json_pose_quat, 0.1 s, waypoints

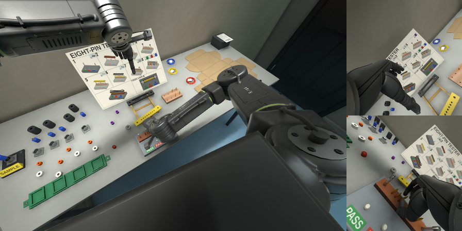R 397 -25 856, 7 1 -100, 94 33 6, 5, tips 15 26 90, 15 52 92, 5 36 57, -8 34 50, -18 34 45. L 567 -46 1121, 0 0 -100, -100 0 0, 81, tips 13 10 103, 18 -89 104, 3 -90 105, -11 -90 102, -24 -88 86. Base. Camera 116 -28 1435, 47 -21 -86, -40 -92 0
{"right": {"position": [0.397, -0.025, 0.856], "rotation": [0.024, 0.576, 0.817, 0.022], "gripper": 0.005, "thumb": [0.015, 0.026, 0.090], "index": [0.015, 0.052, 0.092], "middle": [0.005, 0.036, 0.057], "ring": [-0.008, 0.034, 0.050], "little": [-0.018, 0.034, 0.045]}, "left": {"position": [0.567, -0.046, 1.121], "rotation": [0.000, 0.707, -0.707, -0.001], "gripper": 0.081, "thumb": [0.013, 0.010, 0.103], "index": [0.018, -0.089, 0.104], "middle": [0.003, -0.090, 0.105], "ring": [-0.011, -0.090, 0.102], "little": [-0.024, -0.088, 0.086]}, "base": [0.000, 0.000, 0.000]}

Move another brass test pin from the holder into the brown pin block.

{"right": {"position": [0.397, -0.025, 0.860], "middle": [0.005, 0.036, 0.062], "ring": [-0.008, 0.034, 0.054], "little": [-0.019, 0.034, 0.047]}, "left": {"position": [0.567, -0.046, 1.120]}}
